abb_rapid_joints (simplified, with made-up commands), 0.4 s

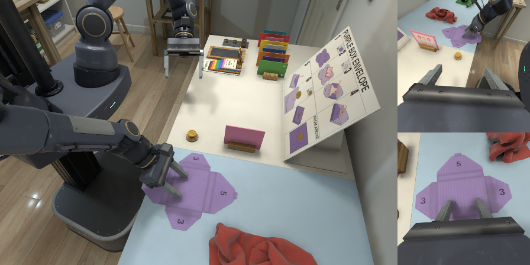R joints 14 59 27 117 40 -43 111, 519 -85 17, 61 14 -78, 22 -98 0, 56. L joints 39 19 2 125 51 51 35, 372 228 148, 36 -74 -57, -90 -43 0, 104. Torso joints 525. Base. Camera 715 -389 650, -28 60 -75, 90 43 1
T_ROB_R: MoveAbsJ [14.1,58.7,27.2,116.6,40.3,-42.7,111.0], v10, fine, tool0;
T_ROB_R: g_MoveTo 56.3;
T_ROB_L: MoveAbsJ [39.4,18.9,1.9,125.3,51.3,50.5,34.9], v10, fine, tool0;
T_ROB_L: g_MoveTo 104.0;
Set_torso [524.7];
Set_base [0.0,0.0,0.0];

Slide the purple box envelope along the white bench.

T_ROB_R: MoveAbsJ [15.0,57.1,27.0,118.7,40.8,-42.4,111.1], v40, fine, tool0;
T_ROB_L: MoveAbsJ [39.4,18.8,1.9,125.3,51.2,50.6,35.0], v10, fine, tool0;
